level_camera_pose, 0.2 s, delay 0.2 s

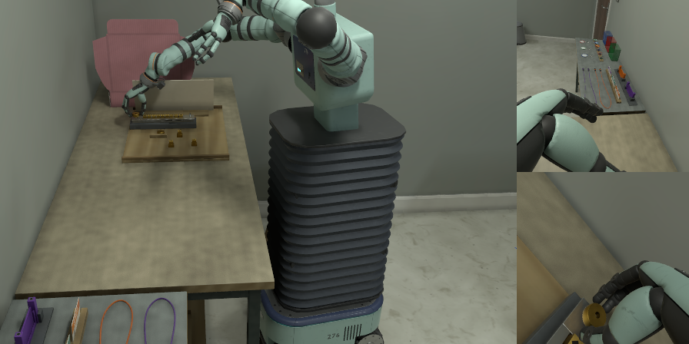R -426 797 1986, 1 100 1, -98 1 -19, 27, tips 12 19 104, 18 59 106, 3 58 105. L -151 402 1440, -78 63 -4, -24 -24 94, 81, tips 13 10 103, 18 -89 104, 3 -89 105. Base. Camera 860, 1 46 89, 100 -2 0
R394699746501600501402501481027t500500500i500500500m500500500 L462600610422563496476476594081t500500500i500500500m500500500 B500500500

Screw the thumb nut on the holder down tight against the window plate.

R393699747500600500439500421025t501501500i500497499
